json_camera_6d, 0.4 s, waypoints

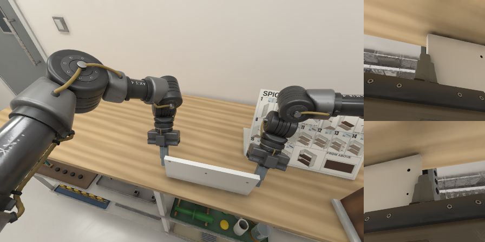R 253 207 516, -24 95 21, 95 28 -16, 0. L -65 154 574, 0 99 17, 98 3 -19, 0. Base. Head -4 42. Camera 586, 0 -74 -67
{"right": {"position": [0.253, 0.207, 0.516], "rotation": [0.208, -0.159, 0.965, 0.948, 0.275, -0.159], "gripper": 0.000}, "left": {"position": [-0.065, 0.154, 0.574], "rotation": [0.198, -0.165, 0.966, 0.980, 0.035, -0.195], "gripper": 0.000}, "base": [0.000, 0.000, 0.000], "head": [-0.077, 0.735]}

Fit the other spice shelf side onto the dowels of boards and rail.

{"right": {"position": [0.249, 0.209, 0.522], "rotation": [0.203, -0.123, 0.971, 0.943, 0.290, -0.161], "gripper": 0.000}, "left": {"position": [-0.059, 0.160, 0.579], "rotation": [0.203, -0.124, 0.971, 0.979, 0.020, -0.202], "gripper": 0.000}, "base": [0.000, 0.000, 0.000], "head": [-0.076, 0.735]}
